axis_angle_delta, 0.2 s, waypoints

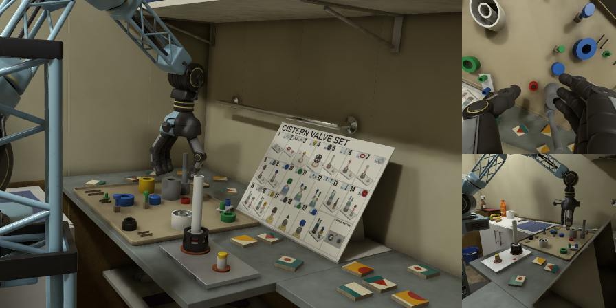R 530 -534 113, 2 4 -100, 77 64 4, 71, tips 0 -48 176, 30 46 178, 0 46 179, -30 46 178. Base. Camera -818 -86 447, 89 -41 -19, -40 -91 6

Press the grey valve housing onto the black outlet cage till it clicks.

position: 4.2 -0.5 -0.4; rotation: 0.00 -0.20 0.98 3.6; gripper: 7.2; thumb: 0.0 -0.1 0.0; index: 0.0 0.0 0.0; middle: 0.0 0.0 0.0; ring: 0.0 0.0 0.0
base: 0.0 0.0 0.0
